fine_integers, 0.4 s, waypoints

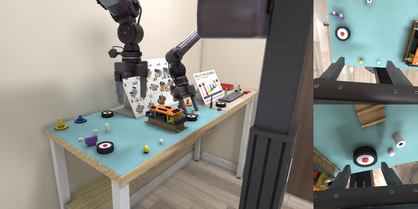R 273 -140 47, -49 11 -86, -23 -97 0, 67. L 300 220 181, 0 0 -100, -2 -100 0, 93. Base. Camera -202 695 364, 61 -74 -29, -77 -64 1
27319,-14008,4652,-29596,3388,8013,6722,30031,22011,18134,-31408,329,8,9303,0,0,0

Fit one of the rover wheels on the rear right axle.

27290,-13966,1938,-29600,3391,8005,6726,30029,21986,18137,-31392,328,10,9303,6,9,-1
